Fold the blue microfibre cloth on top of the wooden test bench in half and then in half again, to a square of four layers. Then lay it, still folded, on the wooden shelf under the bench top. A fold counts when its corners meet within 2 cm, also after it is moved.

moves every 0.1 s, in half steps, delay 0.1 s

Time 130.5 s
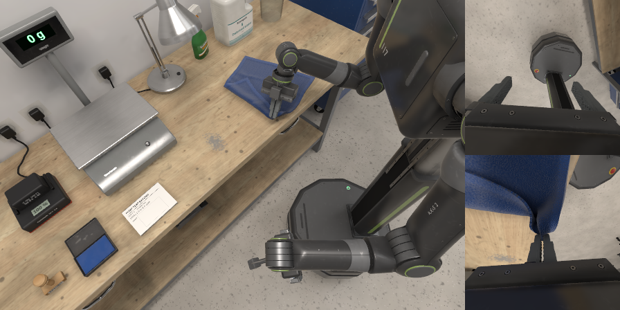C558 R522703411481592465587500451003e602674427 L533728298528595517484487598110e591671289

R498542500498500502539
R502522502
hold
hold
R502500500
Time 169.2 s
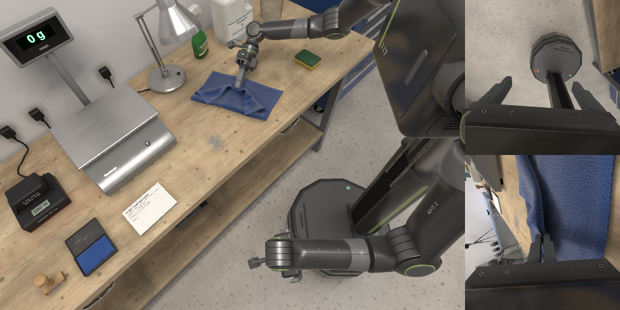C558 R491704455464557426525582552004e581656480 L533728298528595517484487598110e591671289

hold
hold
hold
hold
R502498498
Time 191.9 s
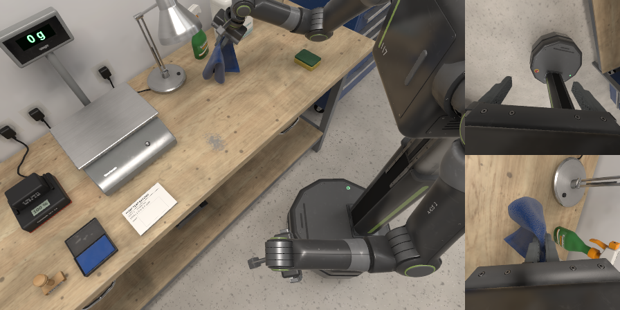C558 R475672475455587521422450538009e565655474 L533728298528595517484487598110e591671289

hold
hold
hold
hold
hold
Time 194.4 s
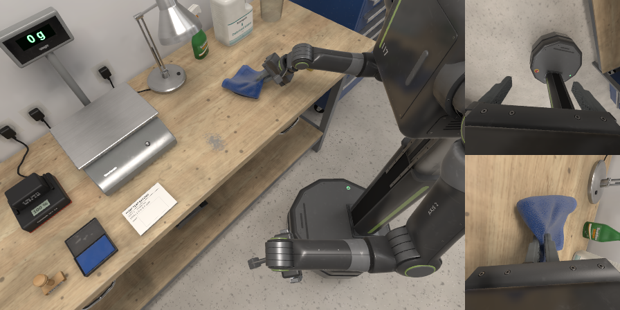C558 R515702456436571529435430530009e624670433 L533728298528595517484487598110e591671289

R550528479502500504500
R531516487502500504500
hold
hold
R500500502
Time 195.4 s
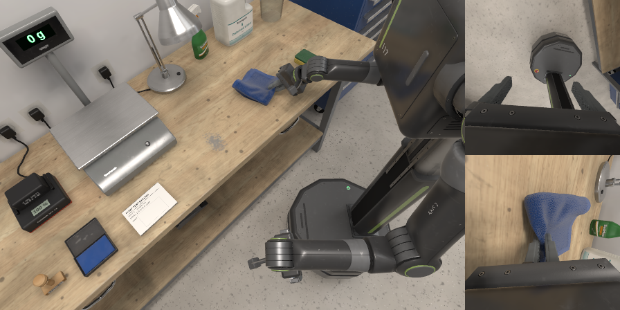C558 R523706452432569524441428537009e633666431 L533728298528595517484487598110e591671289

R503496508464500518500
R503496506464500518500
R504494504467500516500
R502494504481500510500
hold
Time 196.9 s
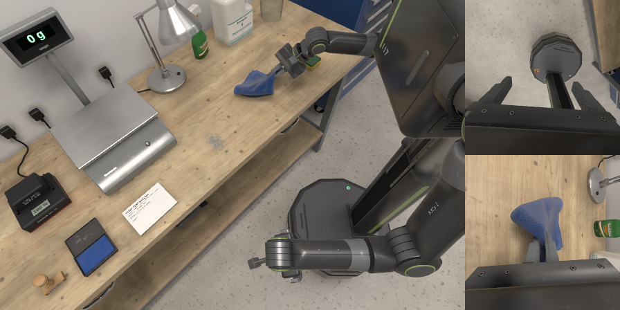C558 R520689454440580510432444547009e623665457 L533728298528595517484487598110e591671289

R488440503515496468500
R488440503515496468500
R491440507511496471500
R500442520494502481500
R514448533477512488500
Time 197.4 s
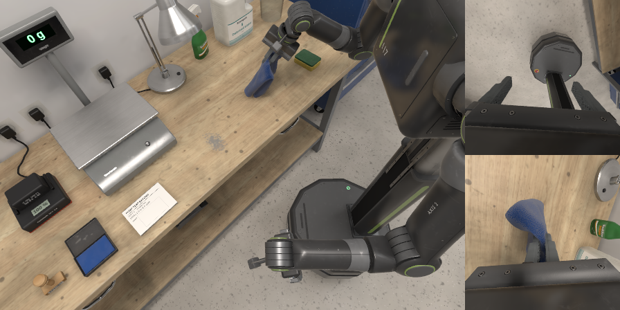C558 R517673457462591515419459542009e595664471 L533728298528595517484487598110e591671289

R531460529472518487500
R544474513472520481500
R546484495474520479500
R542490481475520477500
R539496474477522476500
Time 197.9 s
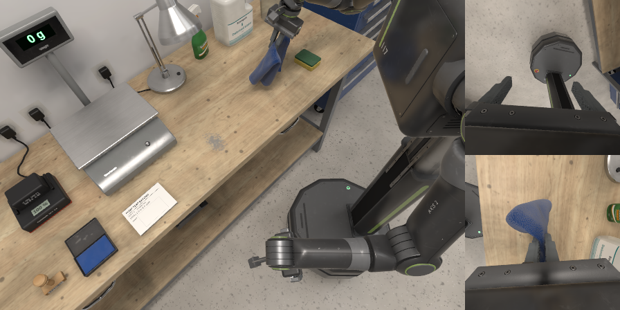C558 R526666460476597499423482562009e594642497 L533727298528595517484487598110e591671289

R539500470477522476500
R541504465478520478500
R540504463478520478500
R538504460478522478500
R535504456478522478500
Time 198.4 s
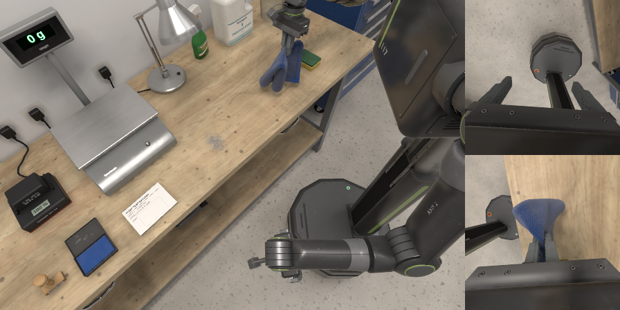C558 R537667450496598480439514578009e596642498 L533727298528595517484487598110e591671289

R533504452476522480500
R531506450474522483500
R533506450474522483500
R533506448474522485500
R533506448472522487500
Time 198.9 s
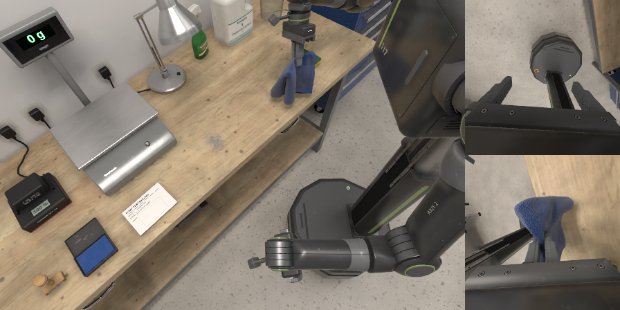C558 R545669438505591459458539582008e602646493 L533728298528595517484487598110e591671289

R530508446470522487500
R530510446470522487500
R528510447471522489500
R527510449471522493500
R525510453471524495500
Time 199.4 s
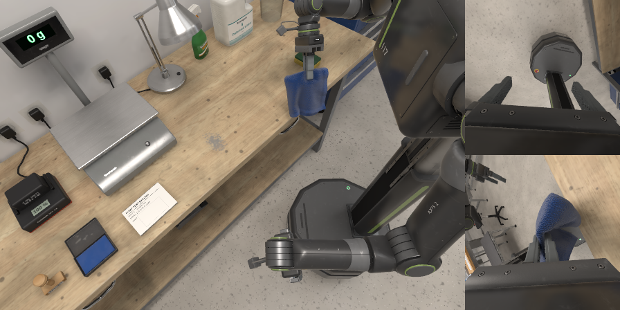C558 R553672422502575433482566573008e617651485 L533728298528595517484487598110e591671289

R522510457473526495500
R520510462475528497500
R518510464476528499500
R518508466476528499500
R520504466476530499500
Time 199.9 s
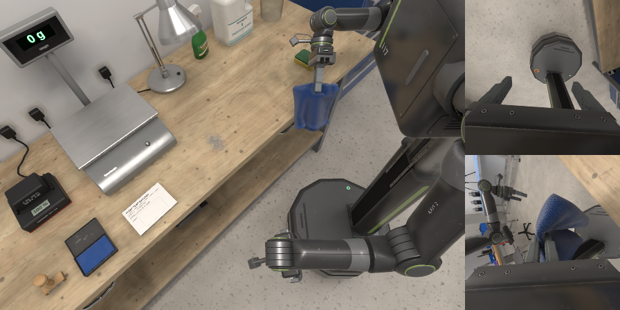C558 R558675413487559420499581559008e637652471 L533728298528595517484487598110e591671289

R522498465476530499500
R524488465474528501500
R524478463474526501500
R522472463474526501500
R521466468472526503500
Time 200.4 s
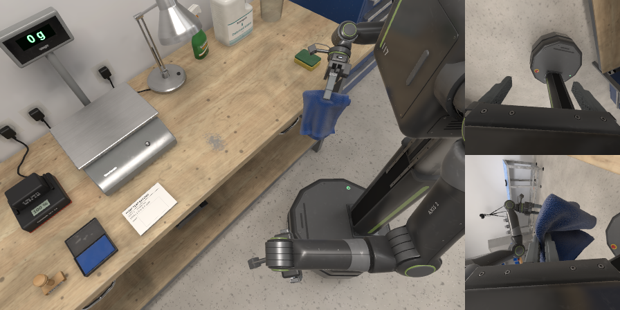C558 R563672403464539415512592538008e657648449 L533728298528595517484487598110e591671289

R515462472472526505500
R512458479474528505500
R508456485476530505500
R505460491480528504500
R502476496488516503500
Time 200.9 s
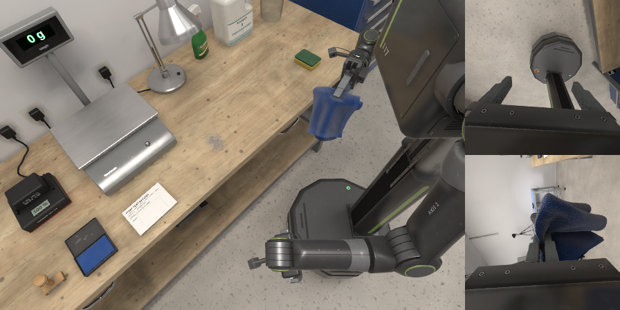C558 R566660397439517423515598511008e670637425 L533728298528595517484487598110e590671289

R500490500
hold
R500500504498500500500
hold
hold
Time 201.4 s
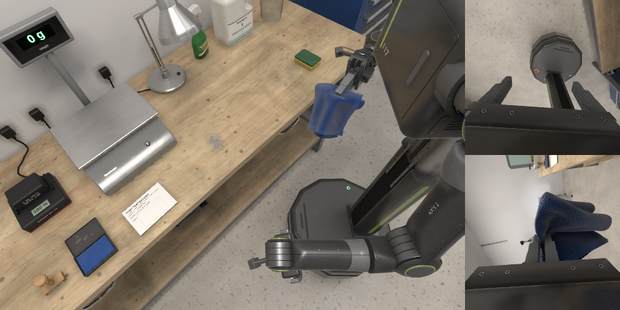C558 R566659397437516424514599509008e670636423 L533728298528595517484487598110e590671289

hold
hold
hold
hold
R502504502 L502504502
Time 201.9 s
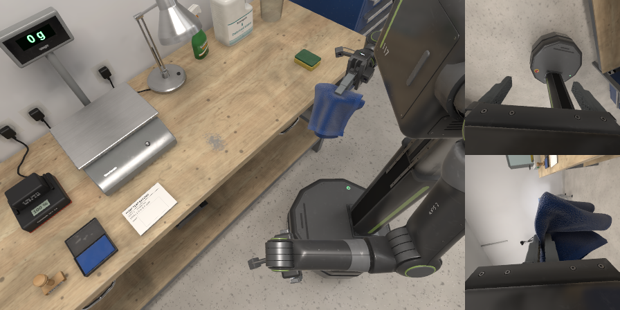C558 R566659396437516424514599509008e670636423 L533728298528595517484487598110e590671289

R502510502e500512498 L502510502e500512500
R502518500e500522498 L502518500e500522498
R500526500e500530498 L500526500e498530498
R500532502e500534500 L500532500e498534500
R502538502e500538500 L500538502e500538500
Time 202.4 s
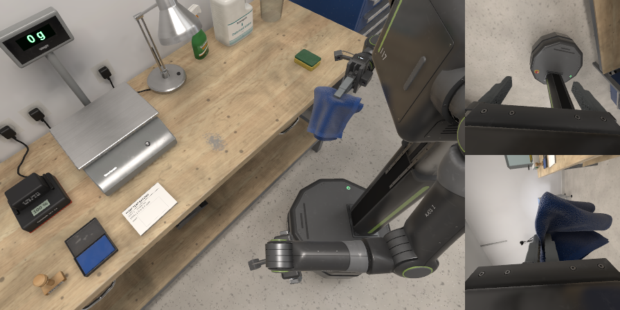C558 R566665396437516424514599509008e670643423 L533733298528595517484487598110e590677289

R502544502e500540498 L502544502e500540502
R502548502e498542496 L502548502e498540502
R500546502e498542498 L502544502e498540502
R500540500e500540498 L500538500e498540500
R502536500e500538498 L500536500e500540500
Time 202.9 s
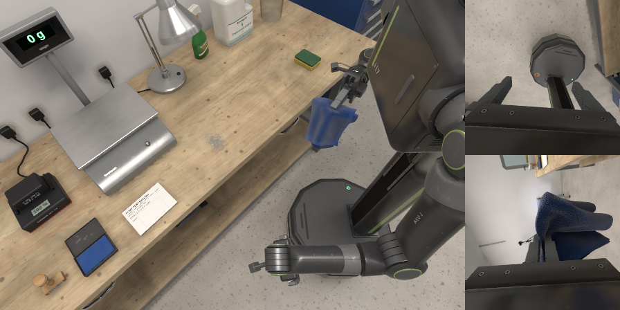C558 R566677396437516424514599509008e670654422 L533745298528595517484487598110e590688290

R502536502e502538500 L500538500e500540500
R502536502e502538500 L502536502e500540500
R502538502e500540500 L502538502e500540500
R502540502e500540498 L502540502e500540500
R500538502e500540498 L502540500e498540500
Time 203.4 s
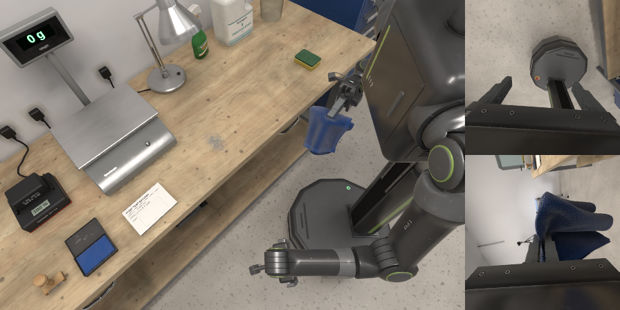C558 R566689396437516424514599509008e670665422 L533757298528595517484487598110e590699290

R500536500e500540498 L500536500e498540500
R500536500e500540498 L500536500e500540500
R502536502e500538500 L500536502e500540500
R502540502e500540500 L502540502e500540500
R502540502e500540498 L502540502e500540500
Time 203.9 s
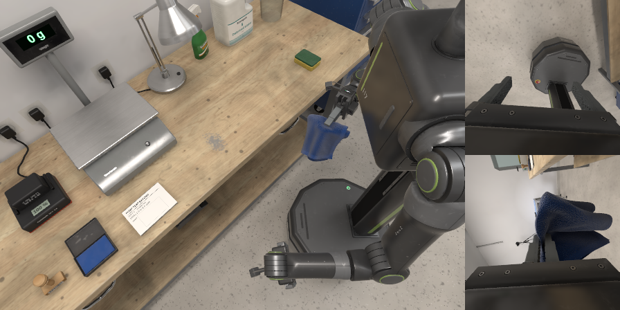C558 R566699396437516424514599509008e670676422 L533767298528595517484487598110e590710290

R500538500e500540498 L502538500e500540500
R500538500e500540498 L500536500e498540498
R502540502e500540500 L500540500e498540500
R502540502e500540500 L500540500e498540500
R502538502e500540500 L500536502e500540500
